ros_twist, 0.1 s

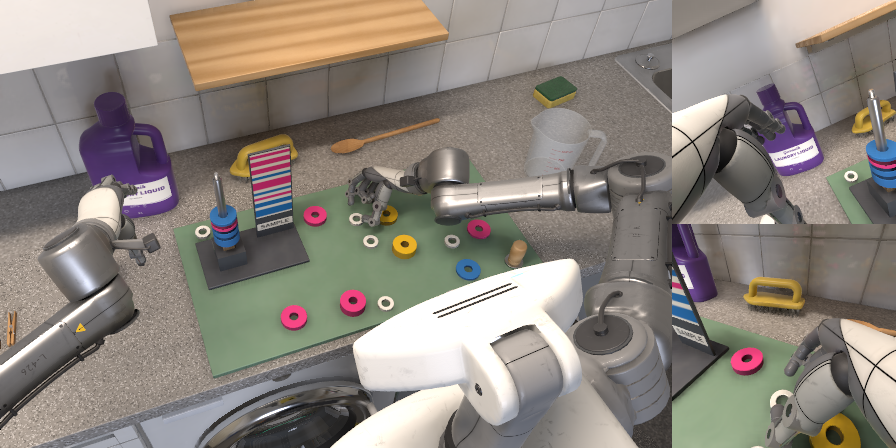R 689 -198 41, -6 57 -82, 99 11 0, 23, tips 15 24 122, 17 78 123, 7 47 81, -11 43 72. L 652 236 246, 32 -28 -91, -94 5 -34, 104, tips 9 10 133, 25 -112 135, 6 -113 135, -11 -113 131. Camera -78 221 1054, 57 -28 -77, -41 -91 3

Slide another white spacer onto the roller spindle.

right_twist: {linear: {x: 0.002, y: 0.010, z: -0.001}, angular: {x: 0.00, y: 0.00, z: 0.00}}
right_gripper: {position: 0.022}
right_thumb: {thumb_x: 0.000, thumb_y: 0.000, thumb_z: 0.000}
right_index: {index_x: 0.000, index_y: 0.000, index_z: 0.000}
right_middle: {middle_x: 0.000, middle_y: 0.000, middle_z: 0.000}
right_ring: {ring_x: 0.000, ring_y: 0.000, ring_z: 0.000}
left_twist: {linear: {x: 0.000, y: 0.000, z: 0.000}, angular: {x: 0.00, y: 0.00, z: 0.00}}
left_gripper: {position: 0.104}
left_thumb: {thumb_x: 0.000, thumb_y: 0.000, thumb_z: 0.000}
left_index: {index_x: 0.000, index_y: 0.000, index_z: 0.000}
left_middle: {middle_x: 0.000, middle_y: 0.000, middle_z: 0.000}
left_ring: {ring_x: 0.000, ring_y: 0.000, ring_z: 0.000}
